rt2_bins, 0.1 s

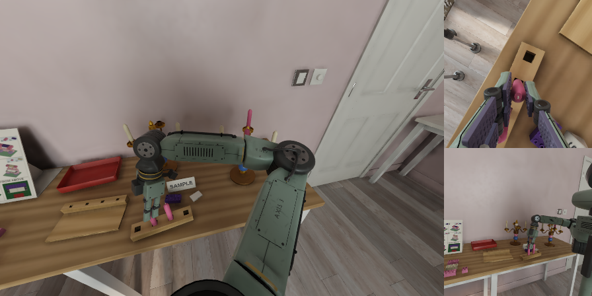R 558 157 101, -16 26 -95, 85 52 0, 17. Base. Camera 242 -19 562, 78 -18 -59, -22 -98 0

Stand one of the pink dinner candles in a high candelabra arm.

0 135 131 140 128 128 124 229 128 128 128
